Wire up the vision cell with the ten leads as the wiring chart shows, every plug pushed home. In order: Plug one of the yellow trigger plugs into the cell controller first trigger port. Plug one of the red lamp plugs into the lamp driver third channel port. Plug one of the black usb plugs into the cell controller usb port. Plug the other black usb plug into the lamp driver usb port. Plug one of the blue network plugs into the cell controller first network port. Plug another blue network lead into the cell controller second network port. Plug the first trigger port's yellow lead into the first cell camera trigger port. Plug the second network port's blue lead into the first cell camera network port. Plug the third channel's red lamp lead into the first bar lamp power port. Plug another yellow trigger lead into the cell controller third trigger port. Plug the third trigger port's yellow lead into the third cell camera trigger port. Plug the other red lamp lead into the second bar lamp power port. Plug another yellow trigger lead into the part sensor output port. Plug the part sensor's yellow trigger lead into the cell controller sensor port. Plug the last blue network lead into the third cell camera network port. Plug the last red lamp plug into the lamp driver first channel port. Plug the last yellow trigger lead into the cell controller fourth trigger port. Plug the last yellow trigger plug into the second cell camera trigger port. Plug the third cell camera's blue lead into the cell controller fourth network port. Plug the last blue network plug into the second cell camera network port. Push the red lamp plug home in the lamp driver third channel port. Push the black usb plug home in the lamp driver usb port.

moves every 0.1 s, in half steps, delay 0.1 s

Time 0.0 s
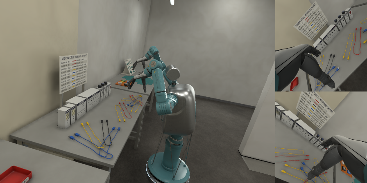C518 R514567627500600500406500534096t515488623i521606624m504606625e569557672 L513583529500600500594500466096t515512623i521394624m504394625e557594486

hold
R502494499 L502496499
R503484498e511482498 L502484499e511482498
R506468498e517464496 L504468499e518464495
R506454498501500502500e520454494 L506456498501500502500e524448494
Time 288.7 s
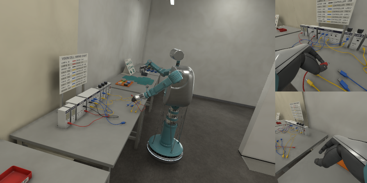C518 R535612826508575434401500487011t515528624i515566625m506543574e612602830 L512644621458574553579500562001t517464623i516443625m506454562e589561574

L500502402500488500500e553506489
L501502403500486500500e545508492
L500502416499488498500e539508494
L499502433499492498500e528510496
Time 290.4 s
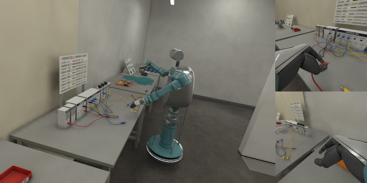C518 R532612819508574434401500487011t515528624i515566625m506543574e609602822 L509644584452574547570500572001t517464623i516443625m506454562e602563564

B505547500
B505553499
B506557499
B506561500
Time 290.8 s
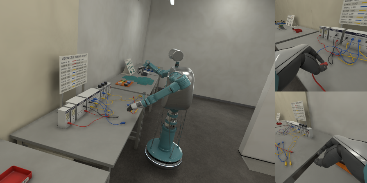C518 R526612800508574434401500487011t515528624i515566625m506543574e603602803 L502644564452574547570500572001t517464624i516443625m506454562e595563544

B506564500
B506567499
B507568499
R500500500 B507568500
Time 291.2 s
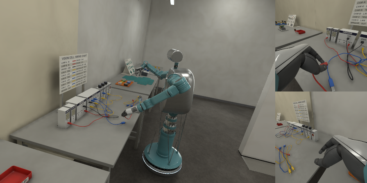C518 R517612772508575434401500487011t515528624i515566625m506543574e594602775 L493644537452574547570500572001t517464624i516443624m506454562e586563516

B507567500
B506565500
B506562500
B506559499
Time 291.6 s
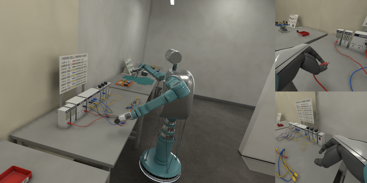C518 R507612743508575434401500487011t515528624i515566625m506543574e584602746 L483644508452574547570500571001t517464624i516443624m506454562e576563487

B506554499
B505549500
Lt500486495i502514494 B504543500
Lt500487496i502513495 B503536500
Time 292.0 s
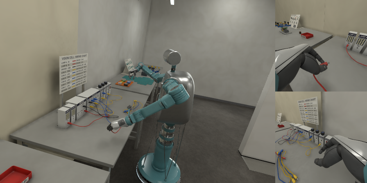C518 R499612720508575434401500488011t515528624i515566625m506543574e577602723 L475644484452574547570500571001t517464624i516443624m506454562e568563464

B503529500
B502521500
B501513500
B501506500
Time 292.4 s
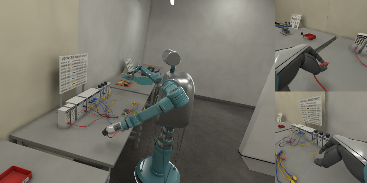C518 R495612707508575434401500488011t515528624i515566625m506543574e572602710 L471645471452574547570500571001t517465624i516443624m506454562e564563451

hold
hold
hold
hold
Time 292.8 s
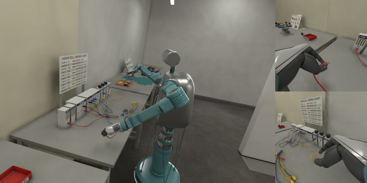C518 R495612706508575434401500488011t515528624i515566625m506543574e572602708 L470644470452574547570500571001t517465624i516443624m506454562e563563450

hold
hold
hold
L485500514500496500500
L472500530499492498500e476518499
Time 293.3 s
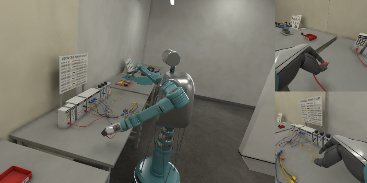C518 R495612706508575434401500488011t515528624i515566625m506543574e572602708 L471644470452574547570500571001t517465624i516443624m506454562e563563450

L460500548498490497500
L452498558496488498500
L442500569496486498500t501485494i503514494
L433500577498484497500t501481493i503517493
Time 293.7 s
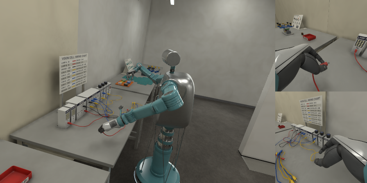C518 R495612705508575434401500488011t515528624i515566625m506543574e572602708 L463644479450576542565500576001t516465624i516443624m506454562e556568450

L430500579498482497500t500487495i502512495
L430500579498480497500t501484494i503516494
L430502579498480497500t502480492i504519492
L427506579498482497500t501484494i502516494
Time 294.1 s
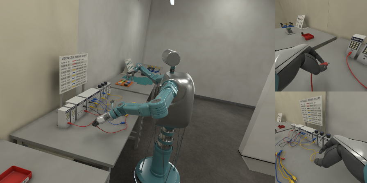C518 R495612705508575434401500488011t515528624i515566625m506543574e572602708 L448644495447578535554500584001t516464624i516443624m506454562e539585455

L425512576497482495500t502486495i499514494
L424514574497482495500t504486495i495514494
L426516573498482497500t506483493i501518492
L425518568497482499500t506479491i503521490
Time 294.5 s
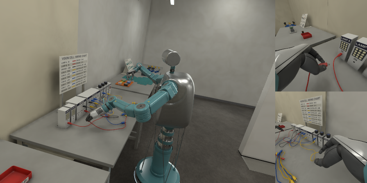C518 R495612705508575434401500488011t515528624i515566625m506543574e572602708 L432647511446580526543499590000t514464623i517443625m506454562e520601471

L427524560497482499500t505475489i505524488e435524605
L432530549498484497500t504472487i505526486
L443532533499488498500t504470485i506529484
L455532520498492501500
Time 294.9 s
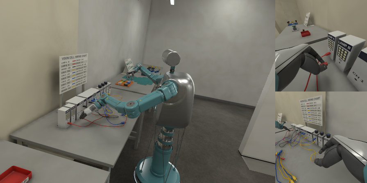C518 R495612705508575434401500488011t515528624i515566625m506543574e572602708 L417652524446582518531499595000t517464623i516443624m506454562e506607493

L469526508
L481516503
L490508499t504473487i506527486
Lt503480492i504520491
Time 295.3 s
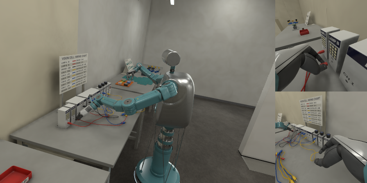C518 R495612705508575434401500488011t515528624i515566625m506543574e572602708 L410657527445582516528500596000t517463623i516443624m506454562e503608504

Lt502487496i503513495m500500499
Lt501488496i502512495
Lm500501500
Lm500500501
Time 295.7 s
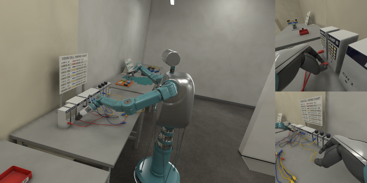C518 R495612705508575434401500488011t515528624i515566625m506543574e572602708 L409658527445582516528500596001t517465624i517443625m506454562e503608504

hold
hold
L498502501501494502500
L497502502501488504500
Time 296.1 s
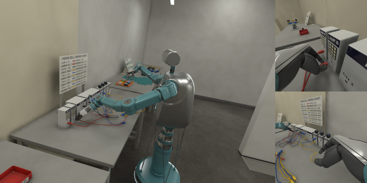C518 R495612705508575434401500488011t515528624i515566625m506543574e572602708 L409658527445582516527500596001t517464624i516443624m506455562e503608504

L494500502
L492500503501496502500
L491500501
L492500503
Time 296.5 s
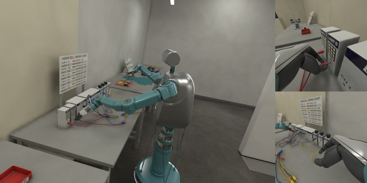C518 R495612705508575434401500488011t515528624i515566625m506543574e572602708 L408658527442581513522500598001t517464624i516443624m506455562e502609507

L492500503
L494500502
L496500501
Lt502485495i503514495
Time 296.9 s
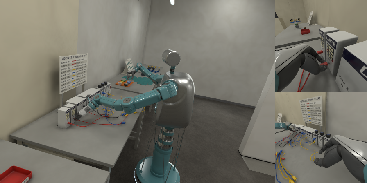C518 R495612705508575434401500488011t515528624i515566625m506543574e572602708 L406658527443581513522500598001t517464624i516443624m506455562e501608509

L497500499t502482493i503518492
Lt503479491i504521490
Lt503476489i504524488
Lt504473487i506527486
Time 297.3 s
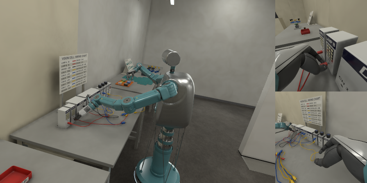C518 R495612705508575434401500488011t515528624i515566625m506543574e572602708 L406658527443581513522500598000t516464623i516443624m506455562e501608509

L497500502t504470485i506529484
L493500504i505530484
L491500504
L489500505t505471486
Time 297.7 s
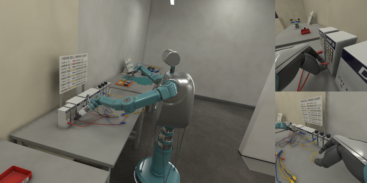C518 R495612705508575434401500488011t515528624i515566625m506543574e572602708 L406658527443581513522500598000t516463623i516443624m506455562e501608510

L490500507
L488500508
L487500509
L484502508
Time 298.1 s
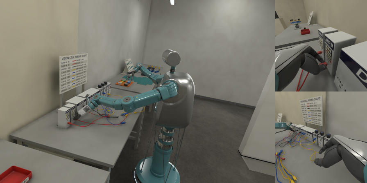C518 R495612705508575434401500488011t515528624i515566625m506543574e572602708 L405658527443581513521500598000t515463623i516443624m506455562e501608512

L484502508
hold
L488502508t506471486i506530484
hold
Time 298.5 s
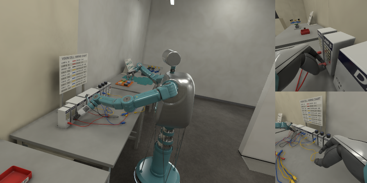C518 R495611705508575434401499488011t515528624i515566625m506543574e572602708 L404658528443581512521500598000t512462622i516442625m506455562e500607513

hold
L497502502
L503500501t507478491i505524489
L502500499t502492497i501508497
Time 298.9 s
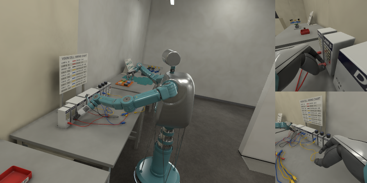C518 R495612705508575434401500488011t515528624i515566625m506543574e572602708 L404658528443581513521500598000t511462622i516442625m506455562e500607513

Lt499500500i500499500
L500500500t499501500i500499500
Lt499501500i500499500
Lt500502500i500499500
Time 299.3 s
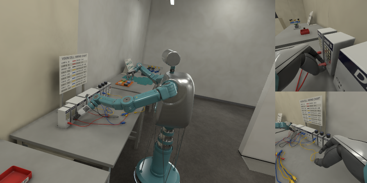C518 R495612706508575434401500488011t515528624i515566625m506543574e572602708 L404657528442581513522500598002t511464623i516440625m506454563e501608511

Lt500502499i500498499
hold
L502502499i500499500
L506502498499500503500i500501500
L512502500501500504500t501501501i500501501m500501502
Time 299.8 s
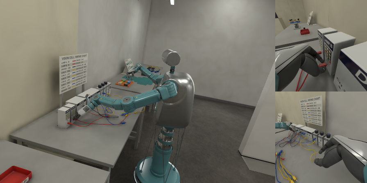C518 R495612705508575434401500488011t515528624i515566625m506543574e572602708 L405658527442581513522500598005t511466622i516438624m506454563e501608511

L515504497502500506500t502502502i499500501m500502506
L518504498503500508500t503503502i499498501m500501504
L519504497501500509500t503502501m500501507e512506471
L518504498501500509500t502502501i500499500
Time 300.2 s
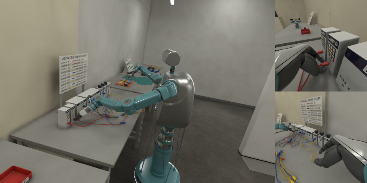C518 R495612705508575434401500488011t515528624i515566625m506543574e572602708 L408658527439578514522500598007t512468624i515438626m506456567e503610507

L514504496502500506500m500500505
L508504497502500503500m500500503
L504500499t501500500
Lm500500502
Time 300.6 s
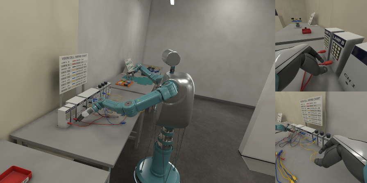C518 R495612705508575434401500488011t515528624i515566625m506543574e572602708 L410659526435575515522500598009t514470625i515437626m507457572e505611502

L500500500
Lt500497500i500503500
Lt500496499i500504499
Lt501485496i502515495m500500498
Lt500497500i500503500m500500501
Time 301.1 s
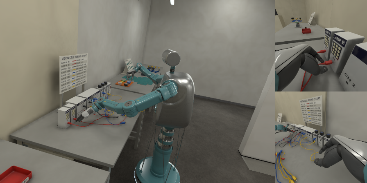C518 R495612705508575434401500488011t515528624i515566625m506543574e572602708 L411659526435575515522500598006t515468624i515439625m507457574e505611502

Lt501493498i501507498m500500499
Lt502485494i503515494m500500497
Lt503474488i505525487
Lt504472486i506528485m500500497
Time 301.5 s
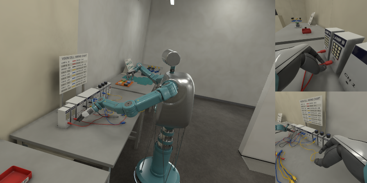C518 R495612705508575434401500488011t515528624i515566625m506543574e572602708 L411659526435575515522500598000t515462623i516444624m507457573e505611502

Lt503472486i505528484m500500497
Lt504472486m500500497
Li506528484m500500497
Lt504471485i506529484m500500497
Lm500500497
hold
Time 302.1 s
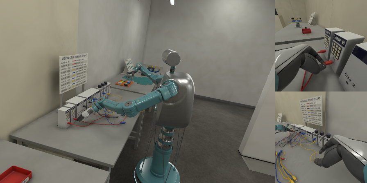C518 R495612705508575434401500488011t515528624i515566625m506543574e572602708 L411659526435575515522500598000t515460622i516446624m507456566e505611502

Lm500499497
hold
L497502502
L495502503
L492502505
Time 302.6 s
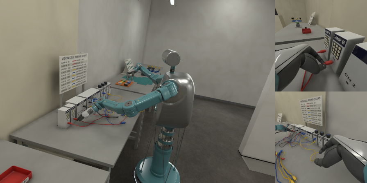C518 R495612705508575434401500488011t515528624i515566625m506543574e572602708 L411659526435575514522500598000t515460623i516446624m507455563e505611502

L490502507
L488500508
L485500510
hold
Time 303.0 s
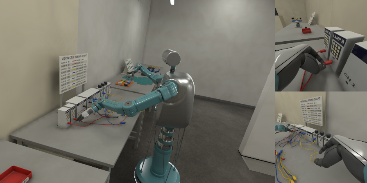C518 R495612705508575434401500488011t515528624i515566625m506543574e572602708 L410659527435575514521500598000t514460622i516445624m507455563e505611504

L490498507
L492498505
hold
hold
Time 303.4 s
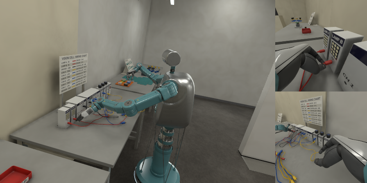C518 R495612705508575434401500488011t515528624i515566625m506543574e572602708 L409659527435575514521500598000t514460622i516445624m507455563e504611505

L497500502
L502500499t505472487
L502500499t503480492i504521490m500500502
Lt502498499i501503498m500500504
Lt501511502i499490501m500502508
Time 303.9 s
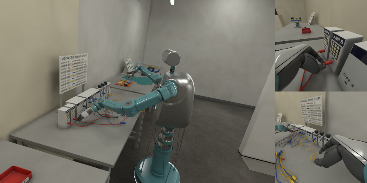C518 R495612705508575434401500488011t515528624i515566625m506543574e572602708 L410659527435575515522500598000t514460623i516445624m507455563e504611503

Lt501513502i499488501m499501509
Lt500513501i498488501
Lt500506501i499495501
Lt500501500m500500502
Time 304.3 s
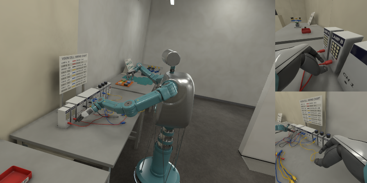C518 R495612705508575434401500488011t515528624i515566625m506543574e572602708 L410659527435575515522500598011t515471624i516435625m506457573e505611503

Li500501500m500500501
L504494499
L511486498
L518474495
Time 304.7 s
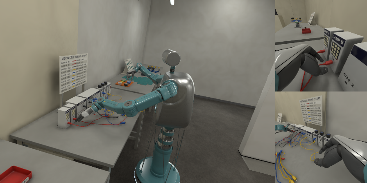C518 R495612705508575434401500488011t515528624i515566625m506543574e572602708 L410658527435575515522500598013t515472624i515434625m506457574e505611503

L524464494
L533452492e507482457
L538444492e508478454
L537442490e510480457
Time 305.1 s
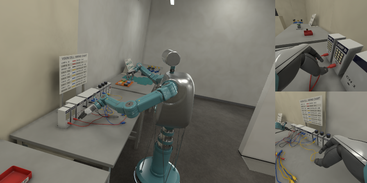C518 R495612705508575434401500488011t515528624i515566625m506543574e572602708 L416650525435574515522500598013t515472624i515434625m506457574e506609496

L535446491500500500500e510482465
L527456494e507484474
L521466496
L511482498
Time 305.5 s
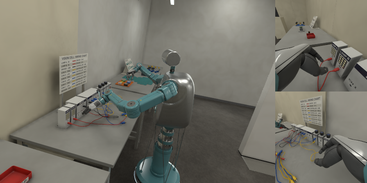C518 R495612705508575434401500488011t515528624i515566625m506543574e572602708 L423639524435574515522500598013t515472624i515434625m506457574e508605488

hold
L500500500
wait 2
B500498500
B499492500
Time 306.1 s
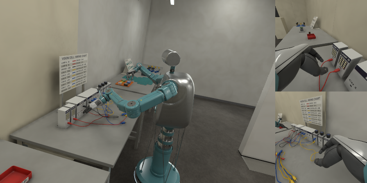C518 R495612705508575434401500488011t515528624i515566625m506543574e572602708 L424638524435574515522500598013t515472624i515434625m506457574e508604487

B498484500
B497475500
B496467500
B495460500
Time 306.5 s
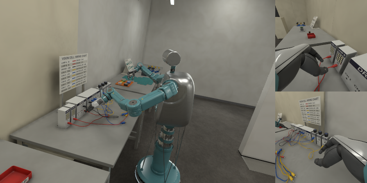C518 R498612713508575434401500488011t515528624i515566625m506543574e574602715 L427638531435574515522500598013t515472624i515434625m506457574e511604493

B494454500
B493449501
B493444501
B492439500
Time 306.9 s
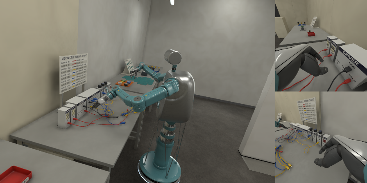C518 R505612734508575434401500487011t515528624i515566625m506543574e581602734 L435638552435574515522500598013t515472624i515434625m506457574e518604512

B492436500
B492434500
B492433500
B491433501
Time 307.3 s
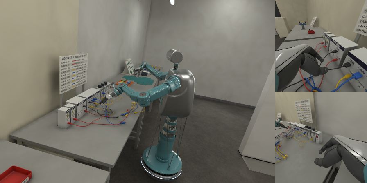C518 R515612761508575434401500487011t515528624i515566625m506543574e591602761 L445638579435574515522500598013t515472624i515434625m506457574e528604539

B491434501
B492436500
B493438500
B493442500
